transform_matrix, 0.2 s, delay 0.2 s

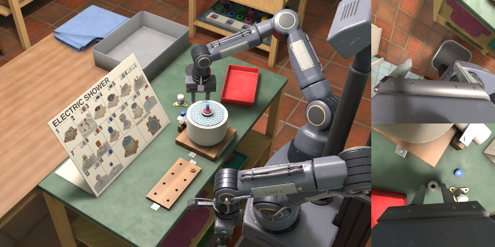R 520 -139 31, 0 0 -100, 80 59 0, 40. L 130 370 113, 0 0 -100, 42 -91 0, 110. Base. Camera -177 1031 1277, 39 -59 -71, -84 -55 0
right matrix: -0.593 0.805 0.001 0.520 0.805 0.593 0.002 -0.139 0.001 0.002 -1.000 0.031; gripper: 0.040
left matrix: 0.907 0.421 -0.002 0.130 0.421 -0.907 -0.001 0.370 -0.002 0.000 -1.000 0.113; gripper: 0.110
base: 0.000 0.000 0.000

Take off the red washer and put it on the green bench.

right matrix: -0.477 0.879 0.000 0.498 0.879 0.477 0.002 -0.113 0.001 0.001 -1.000 0.118; gripper: 0.043
left matrix: 0.907 0.421 -0.001 0.130 0.421 -0.907 -0.001 0.370 -0.002 0.001 -1.000 0.113
